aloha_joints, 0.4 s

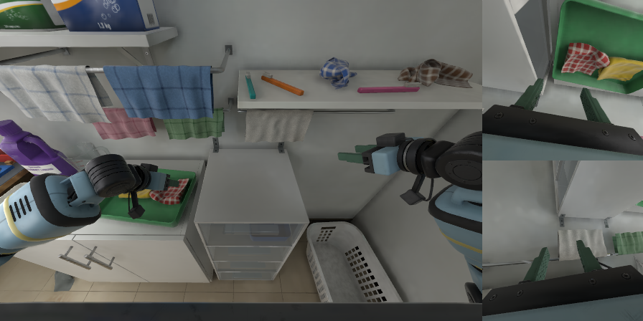R joints 42 43 2 134 52 -89 10, 486 -302 1114, 77 26 -58, -39 92 -10, 51. L joints 59 55 -46 125 43 -81 48, 499 260 970, 57 -8 -82, 13 99 -1, 69. Torso joints 473. Base. Head 0 43. Camera 151 0 1398, 73 0 -68, 0 -100 0
[1.036, 0.959, -0.811, 2.179, 0.754, -1.413, 0.836, 0.63, 0.727, 0.757, 0.033, 2.337, 0.905, -1.558, 0.174, 0.46, 0.473, 0.000, 0.000, 0.000, 0.001, 0.752]

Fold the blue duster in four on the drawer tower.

[1.035, 0.959, -0.811, 2.179, 0.754, -1.413, 0.836, 0.63, 1.006, 0.768, 0.012, 2.287, 1.037, -1.701, 0.281, 0.46, 0.473, 0.000, 0.000, 0.000, 0.001, 0.751]
